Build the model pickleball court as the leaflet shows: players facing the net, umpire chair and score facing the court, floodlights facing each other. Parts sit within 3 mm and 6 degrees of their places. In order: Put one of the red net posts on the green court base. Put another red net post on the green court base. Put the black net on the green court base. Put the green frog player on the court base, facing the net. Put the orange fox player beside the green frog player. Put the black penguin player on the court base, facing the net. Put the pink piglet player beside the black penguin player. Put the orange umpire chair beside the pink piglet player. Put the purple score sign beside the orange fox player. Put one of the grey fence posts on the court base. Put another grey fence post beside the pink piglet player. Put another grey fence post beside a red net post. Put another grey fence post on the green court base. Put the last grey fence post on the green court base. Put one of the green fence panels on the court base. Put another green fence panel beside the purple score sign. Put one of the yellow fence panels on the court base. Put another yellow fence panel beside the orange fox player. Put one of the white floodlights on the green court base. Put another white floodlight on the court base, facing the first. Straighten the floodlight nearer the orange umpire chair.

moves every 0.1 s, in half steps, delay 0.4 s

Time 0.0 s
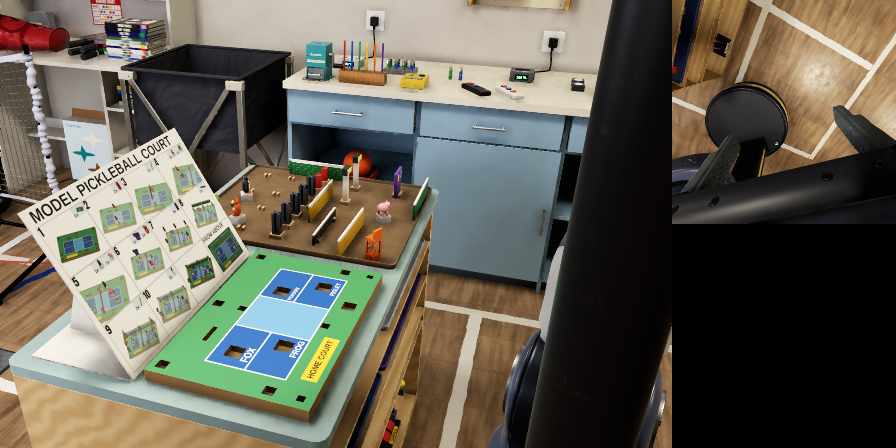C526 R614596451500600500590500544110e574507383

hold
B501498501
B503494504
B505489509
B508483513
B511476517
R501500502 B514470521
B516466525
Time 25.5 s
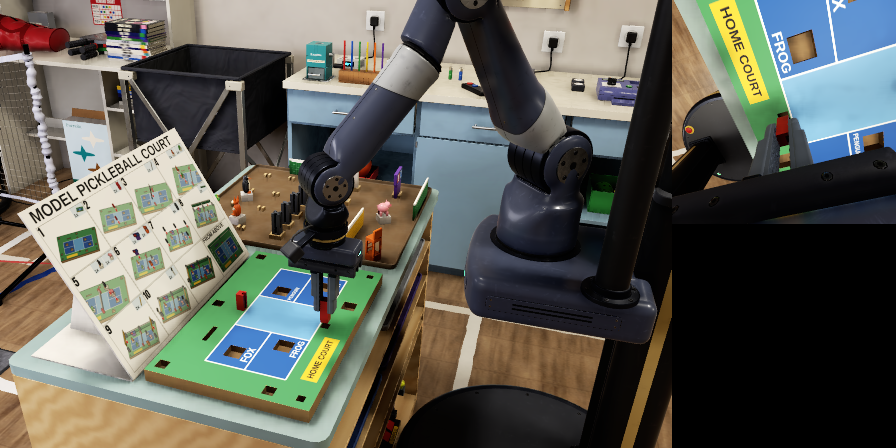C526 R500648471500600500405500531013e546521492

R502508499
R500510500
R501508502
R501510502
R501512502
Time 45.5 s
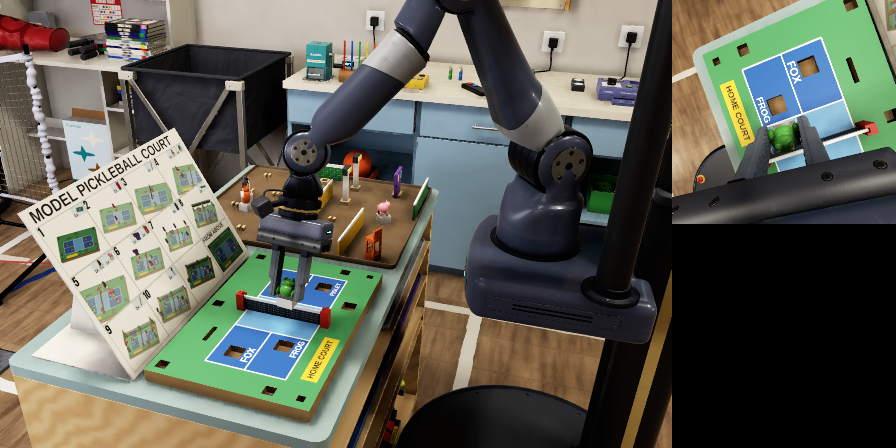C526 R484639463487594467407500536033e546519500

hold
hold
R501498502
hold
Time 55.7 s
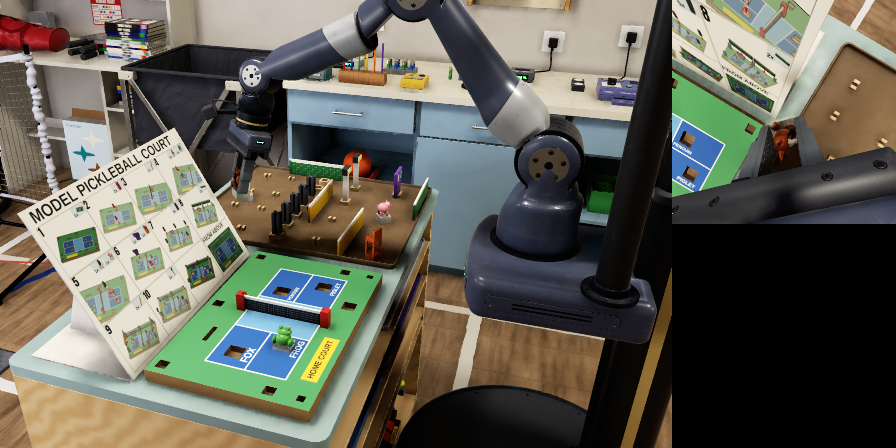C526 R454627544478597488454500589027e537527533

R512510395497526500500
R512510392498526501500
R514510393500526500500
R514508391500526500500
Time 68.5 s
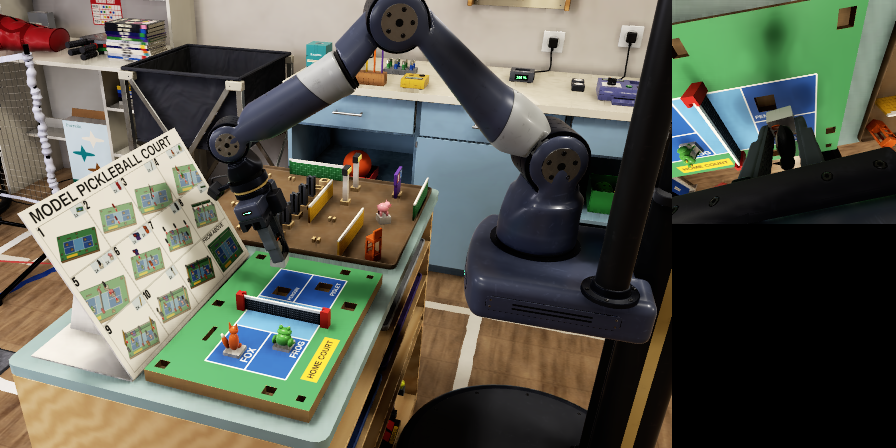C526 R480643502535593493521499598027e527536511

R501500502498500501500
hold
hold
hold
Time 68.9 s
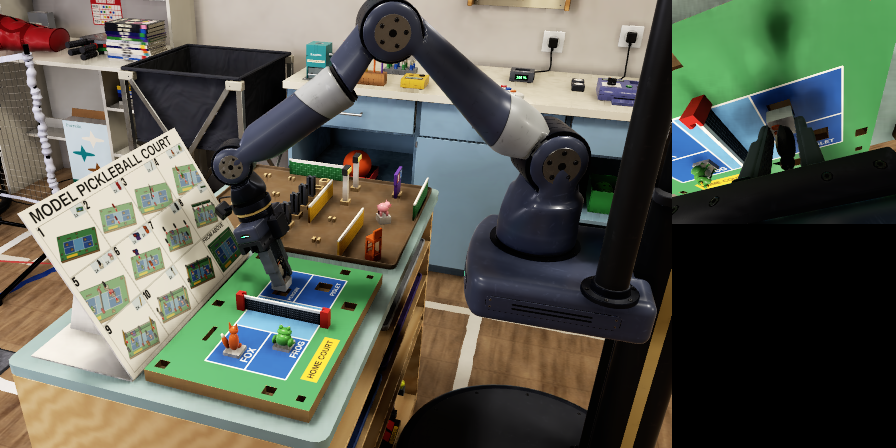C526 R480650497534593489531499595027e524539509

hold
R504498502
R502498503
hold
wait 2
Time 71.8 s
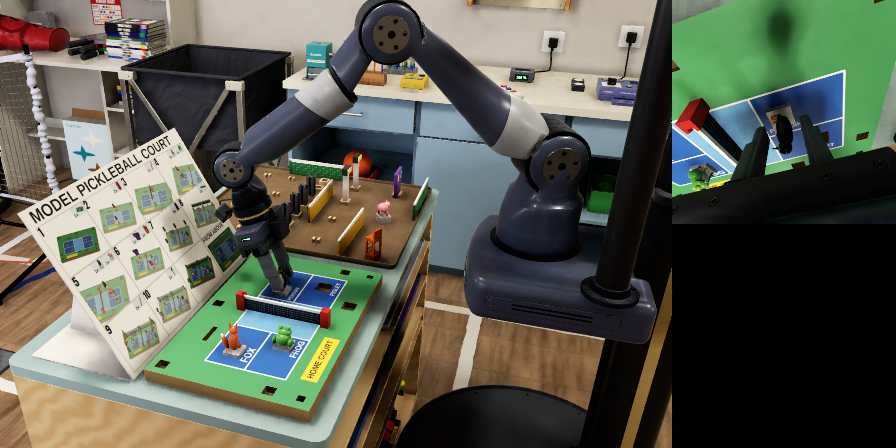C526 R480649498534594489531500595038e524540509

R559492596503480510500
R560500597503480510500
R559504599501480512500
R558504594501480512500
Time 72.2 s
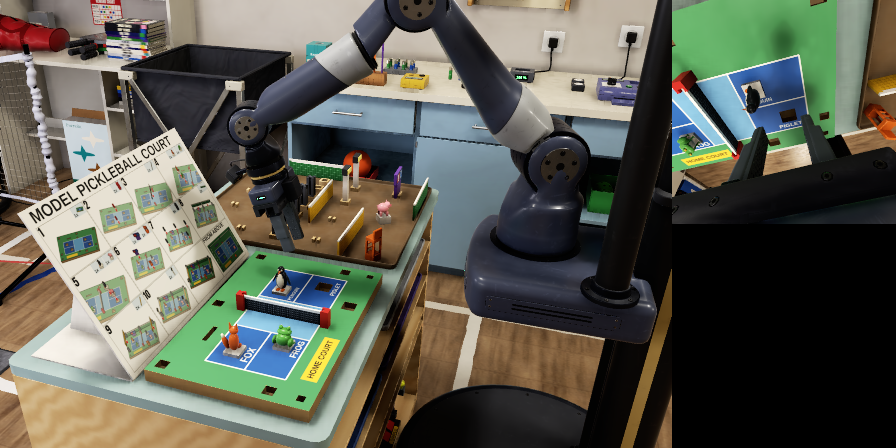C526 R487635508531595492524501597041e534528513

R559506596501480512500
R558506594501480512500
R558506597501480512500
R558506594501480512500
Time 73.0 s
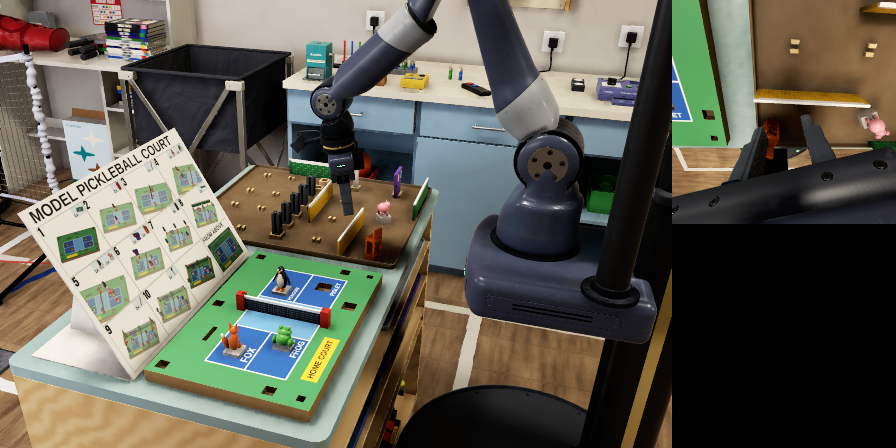C526 R510637547515599499496501600041e554515530

R549522583500484510500
R539528563501486507500
R526536543501490504500
R513530520
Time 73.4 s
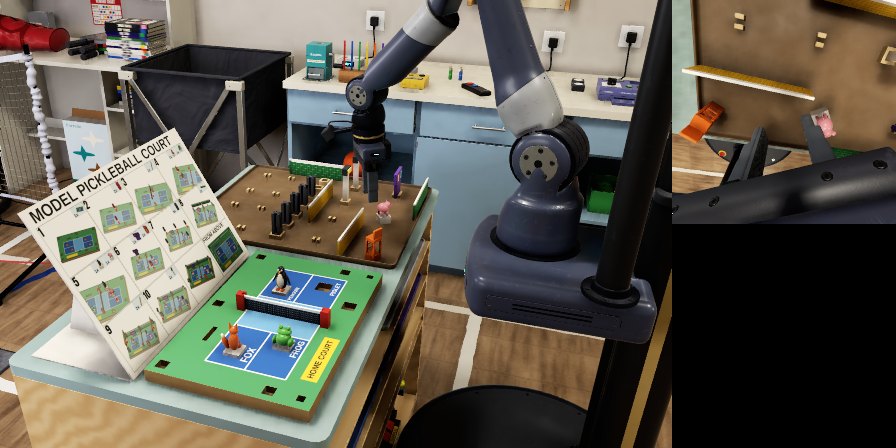C526 R524639570505600500480501598041e562513539

R506514508
R501502502500500500500
hold
hold
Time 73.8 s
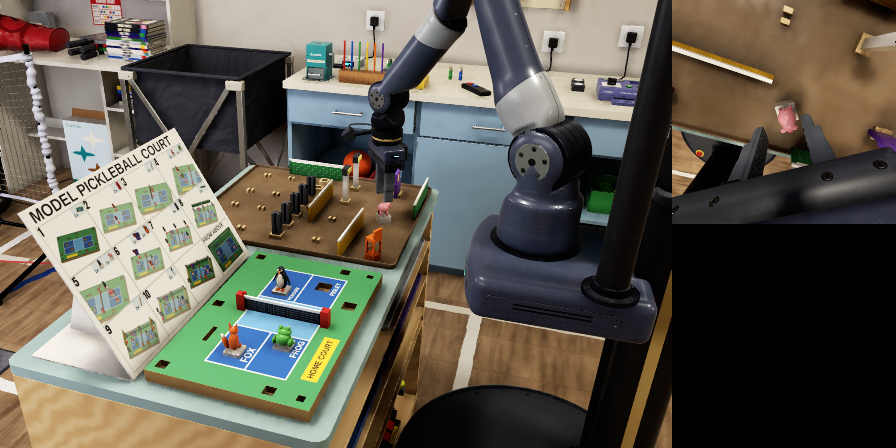C526 R531646583500600500471500596041e564516549

R500518500500504500500
R501538502500508500500
R501546502
R500542500
R500528500
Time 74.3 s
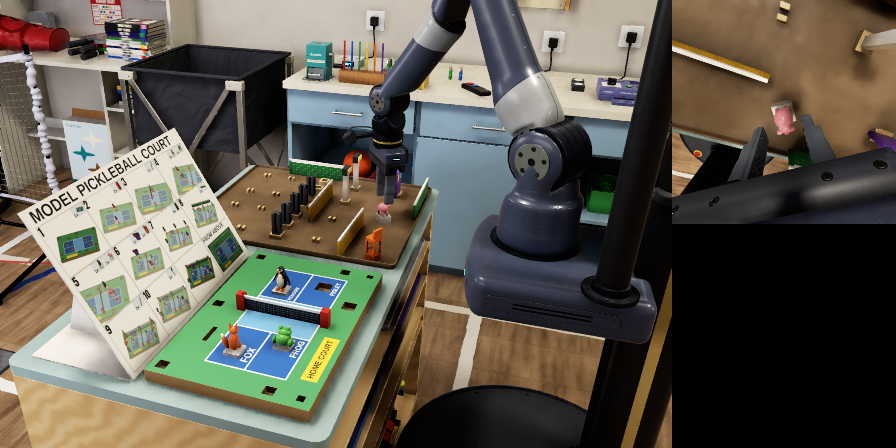C526 R531647583500600500471500596041e563517551

R502514499
R502506499
hold
hold
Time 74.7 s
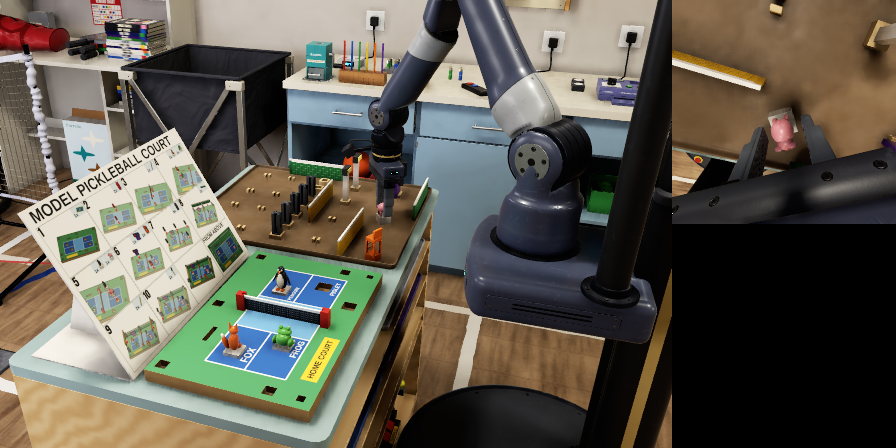C526 R531656583501600500474501597041e558522556

R500498500500500500460
hold
hold
hold
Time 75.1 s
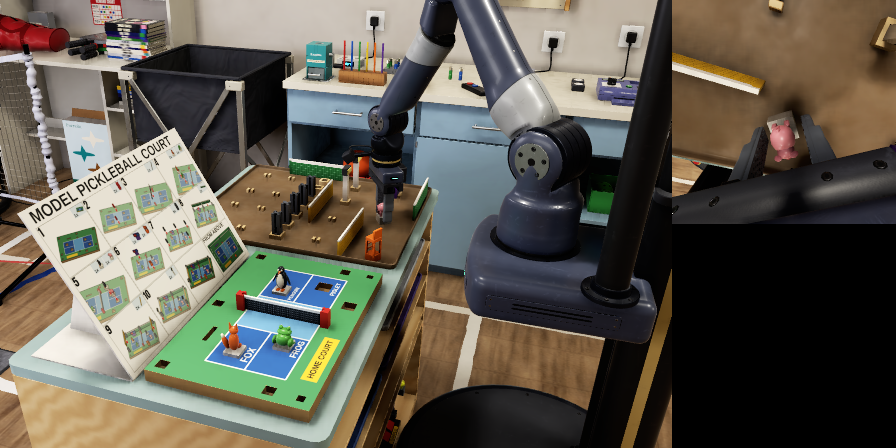C526 R531658583501600500474500597041e557523557

hold
hold
hold
hold
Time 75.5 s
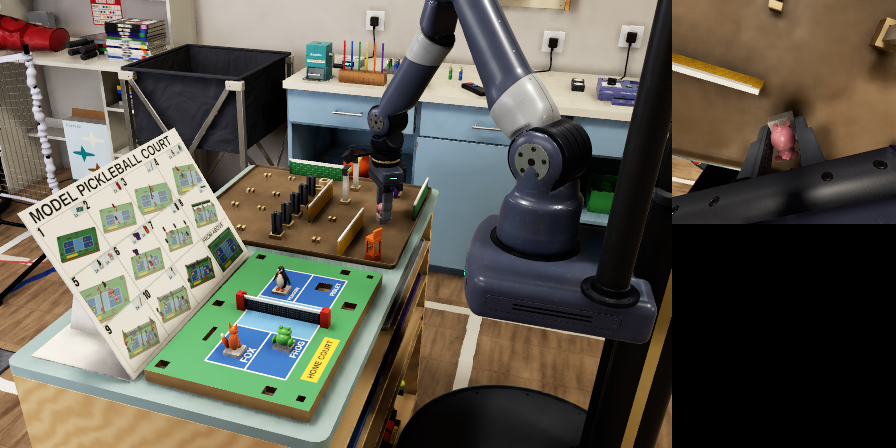C526 R531658583501600500474500597027e557523557

hold
hold
R502500499
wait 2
R502472499
R499442496501502502500
R495426484500518500500
R490428467500536500500
R480440448500546500500
R473458432500554500500
R471476424498556501500
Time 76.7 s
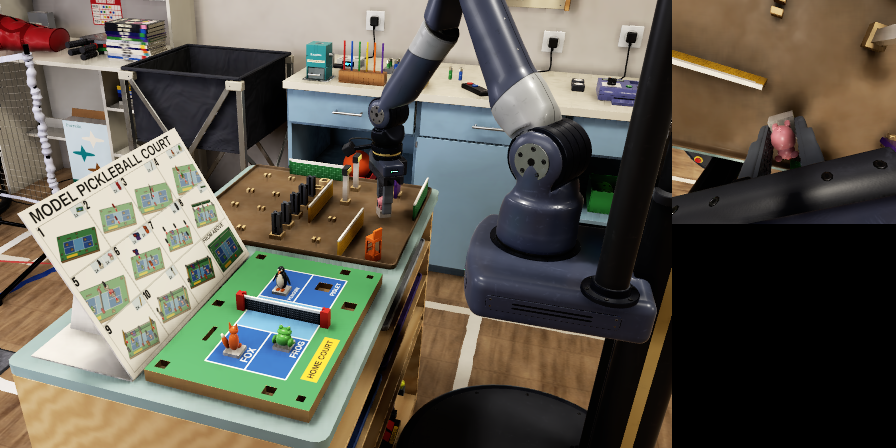C526 R531654583500600500474500597027e561519553

R469486420498558501500
R469492420498556501500
R468496419498558501500
R468498419498558501500
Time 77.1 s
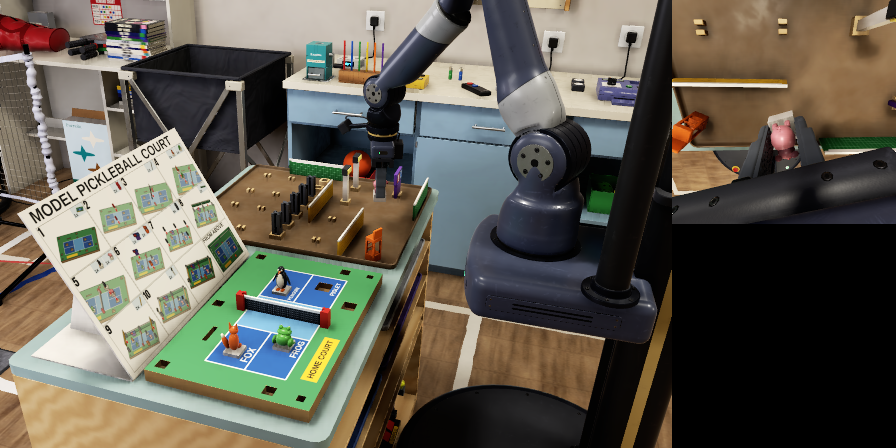C526 R527639573501600501507499600027e566512541

R469500420498556501500
R469500420498556501500
R469500420498558501500
R469500420498558501500
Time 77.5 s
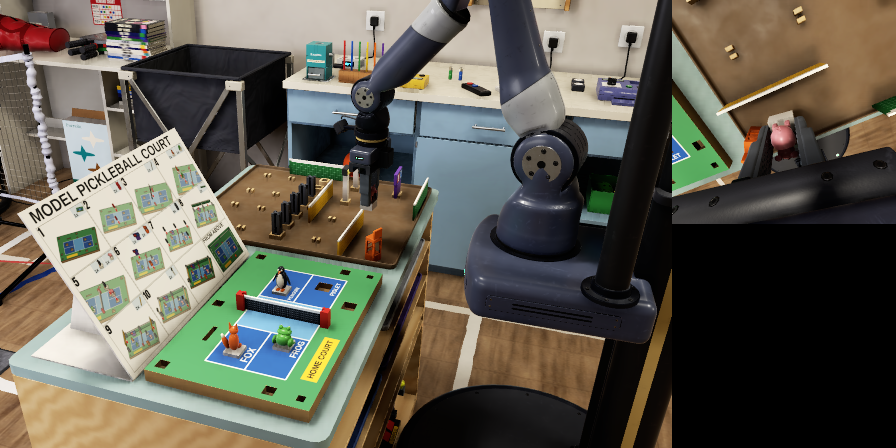C526 R520637555500600501548499587027e565510532

R468500419498558501500
R469502420497556500500
R469506420497556500500
R469512420498558501500
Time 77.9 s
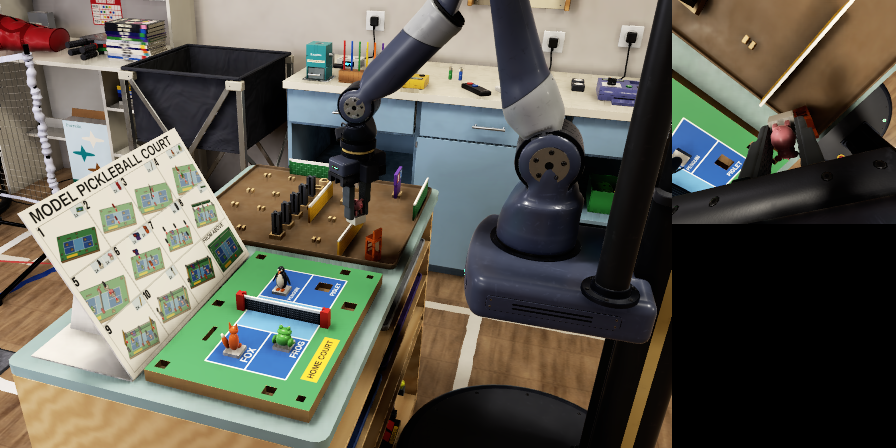C526 R513637537500600501580500560027e562510524

R470518425498558501500
R472532431498556501500
R477544442500552500500
R485550461500540500500
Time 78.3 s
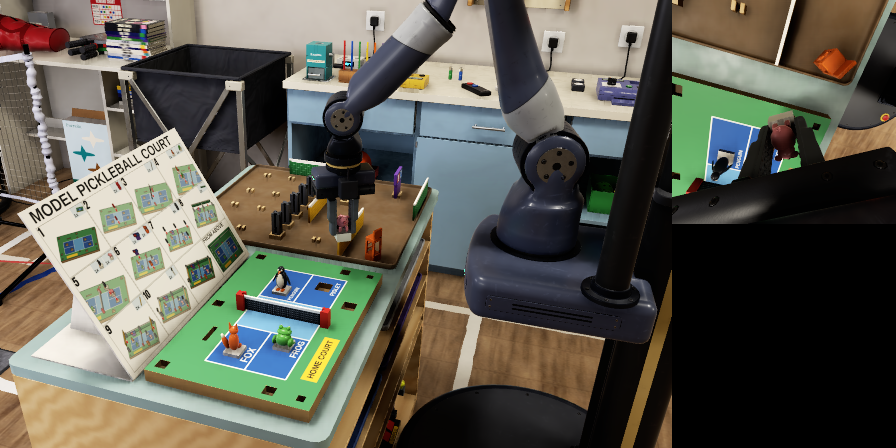C526 R506638520501600500598499521027e557512517

R492544483498522501500
R499526496498510501500
hold
hold
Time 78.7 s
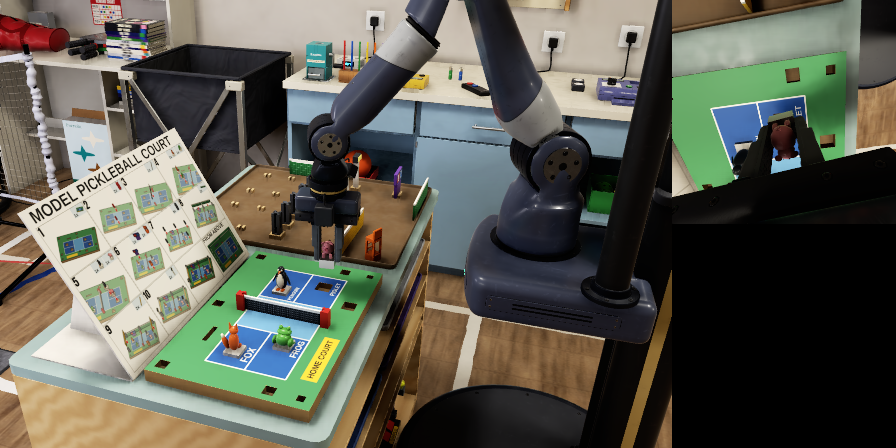C526 R500645504501600500598499479027e548517510

R501498502
hold
hold
hold
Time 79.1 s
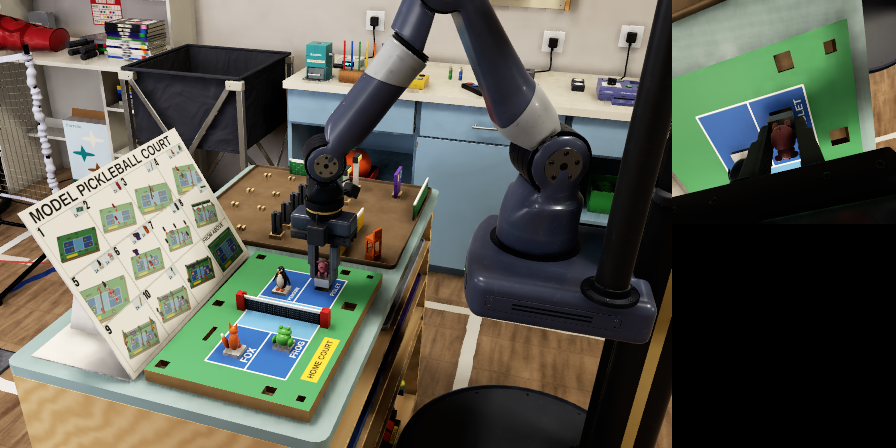C526 R499651502500600500595499468027e543520508

R501498502
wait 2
R501504502
R501508502498500501500
R501510502
R501510502
R501512502
R501512502
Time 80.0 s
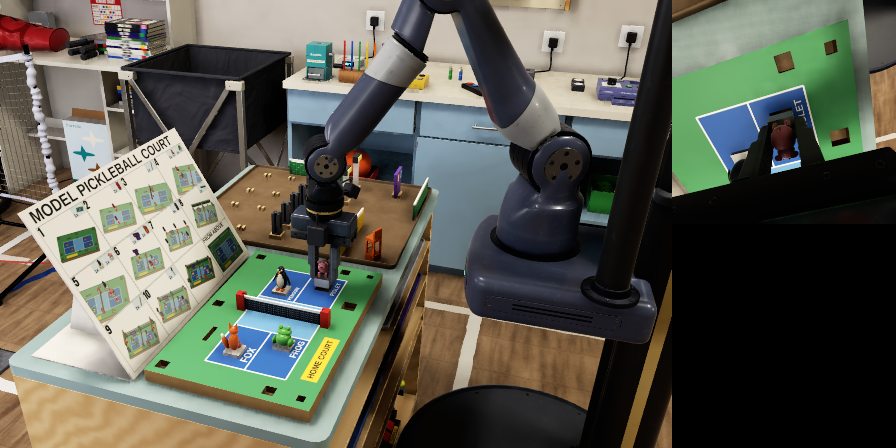C526 R499652502500600500595500469027e543520508

R501512502
R501510502
R501506502
hold
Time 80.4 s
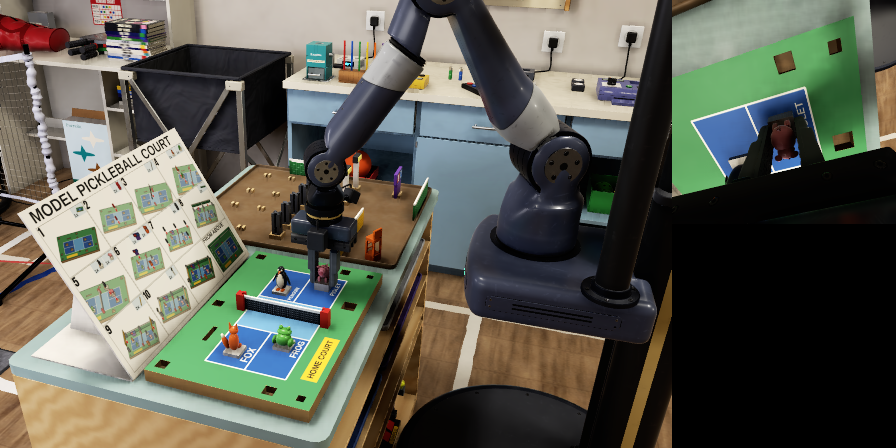C526 R499654502500600499595500469027e541522508

hold
R501500502500500500511
hold
hold
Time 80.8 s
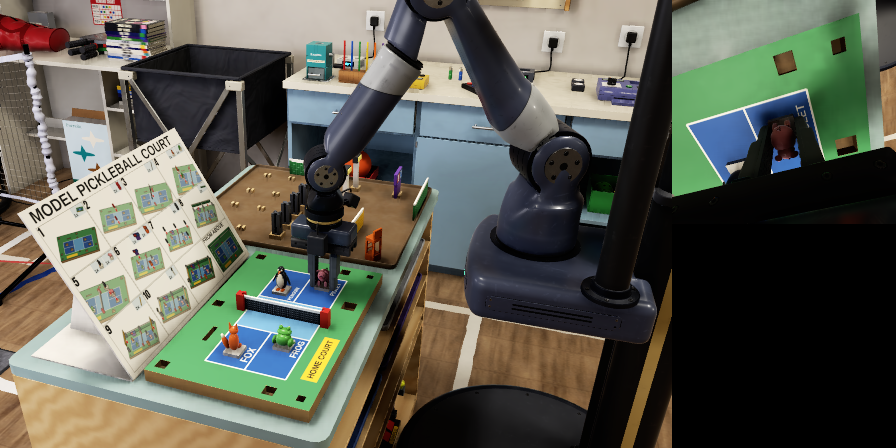C526 R499656502500600499595500469027e540523508

hold
R503486500
R503462500
R504440505
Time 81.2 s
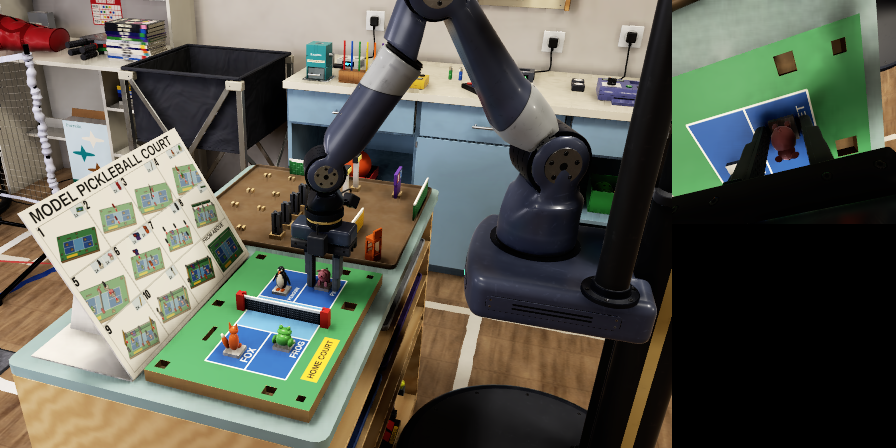C526 R499656502500600499595500469038e540523508

R506422511500502500500
R519424528500510500500
R539442553500520500500
R551464572500526500500
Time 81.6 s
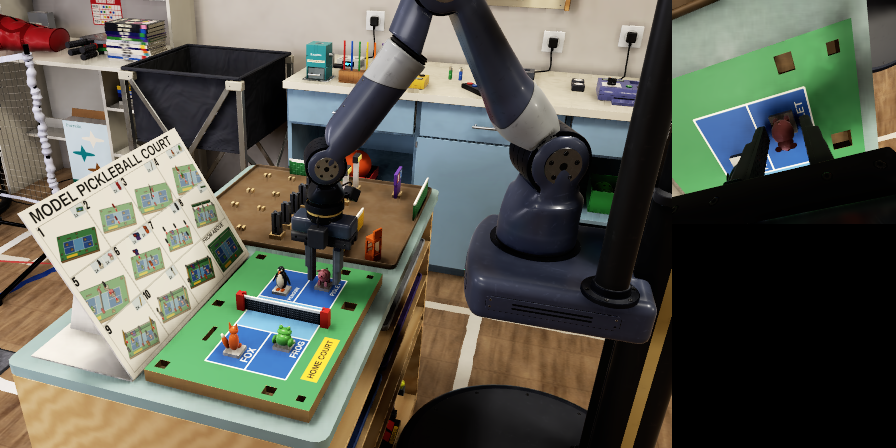C526 R499651502500600499595500469038e542521508

R555476581502528499500
R555486581502528499500
R557492580502530499500
R554500577502528499500
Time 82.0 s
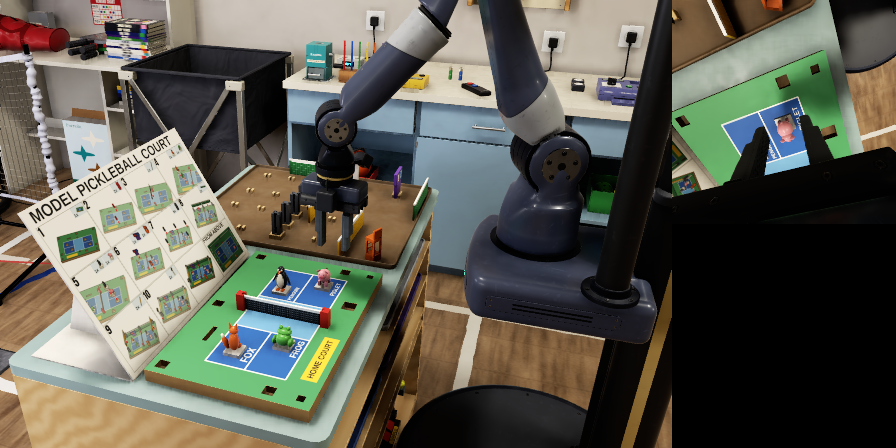C526 R503638508500600499592500462038e555512512

R548510569502524499500
R536520553502518499500
R524528534502512499500
R513526517
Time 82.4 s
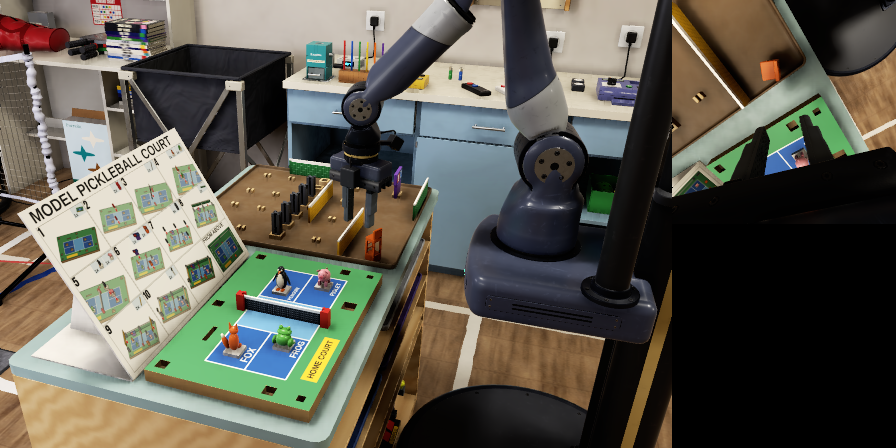C526 R516634528500600499580500440038e566508519

hold
hold
hold
R500520500500504500500
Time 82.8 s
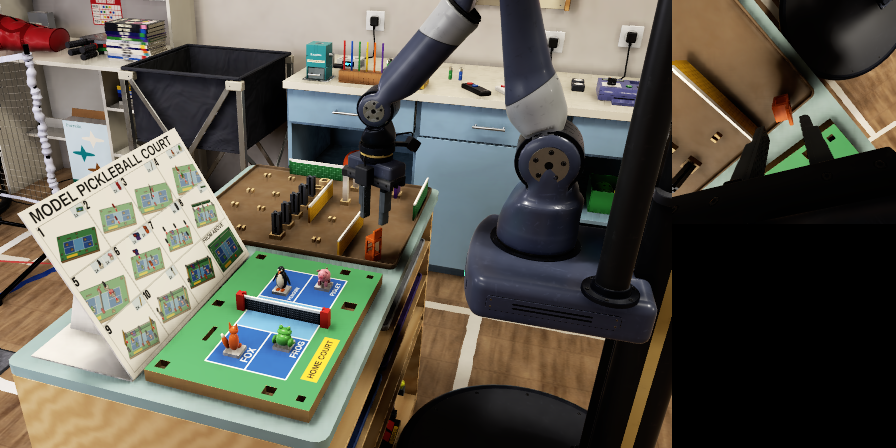C526 R523639538500600500573499431038e567508524

R500540503500506500500
R501550502500504500500
R501546502
R500532500
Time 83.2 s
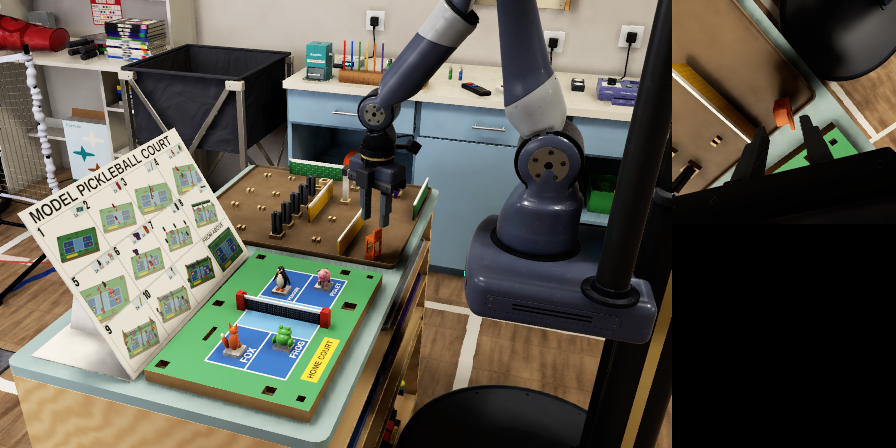C526 R523640538500600500572500431038e565509525

R500516500
hold
hold
R501500502500500500462
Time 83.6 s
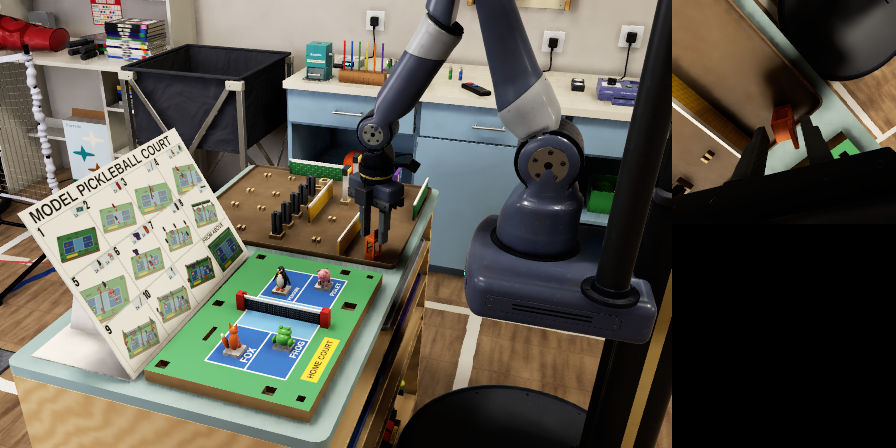C526 R523649538501600500571500429038e556513528

hold
hold
hold
hold
